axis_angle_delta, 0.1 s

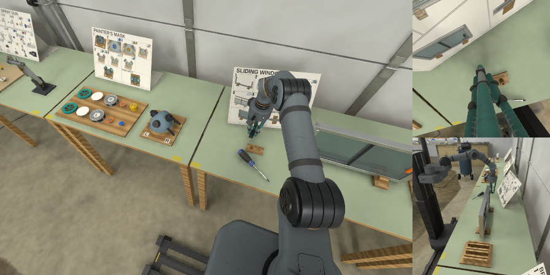R 669 178 53, 1 1 -100, 40 -92 0, 24. Base. Camera 8 194 880, 54 20 -82, 34 -94 0

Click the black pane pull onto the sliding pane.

position: -4.4 0.7 3.5; rotation: 0.08 0.48 -0.87 10.3; gripper: 0.0
